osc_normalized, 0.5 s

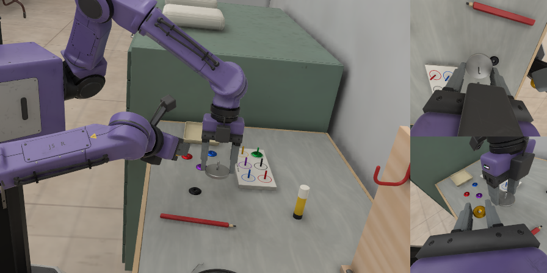R 433 289 981, -26 84 -47, 95 30 0, 31. L 486 379 927, 8 -7 -99, -71 -70 -1, 59. Camera 1080 -290 1451, -62 64 -45, 67 73 11

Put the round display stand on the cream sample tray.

[-0.037, 0.064, 0.000, 0.002, -0.001, 0.019, 0.99, -0.366, -0.130, 0.043, 0.003, -0.009, -0.480, -0.04]
